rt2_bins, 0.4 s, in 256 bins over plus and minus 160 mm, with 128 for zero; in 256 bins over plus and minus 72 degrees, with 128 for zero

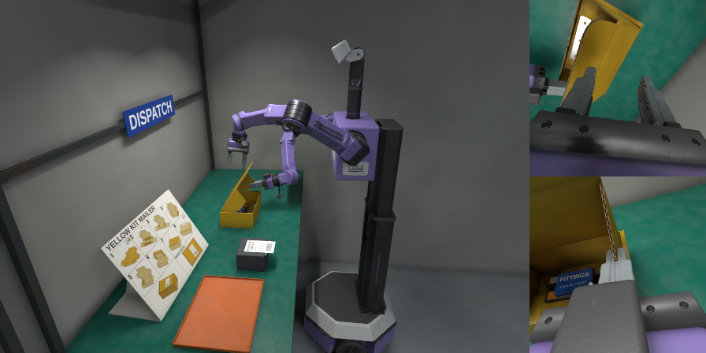R 543 -32 119, 96 -3 -26, -4 -100 -3, 2. L 580 138 298, 18 0 -98, 95 28 17, 56. Base. Camera 241 1463 797, 14 -91 -38, -99 -14 -3

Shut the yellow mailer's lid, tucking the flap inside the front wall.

0 128 128 128 128 128 128 255 122 91 111 132 129 106 102 128 128 128
